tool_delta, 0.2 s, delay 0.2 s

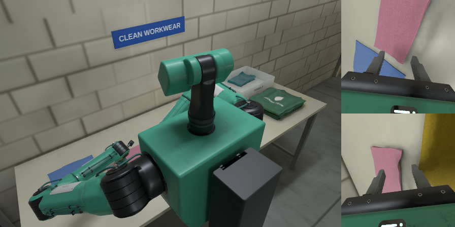R -180 937 942, -33 86 39, 60 51 -61, 59. L -353 939 857, -32 87 39, 62 50 -61, 60. Base. Camera 1025, -3 58 81, 100 5 0

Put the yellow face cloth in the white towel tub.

R516514485483494478500 L510485503483495477500
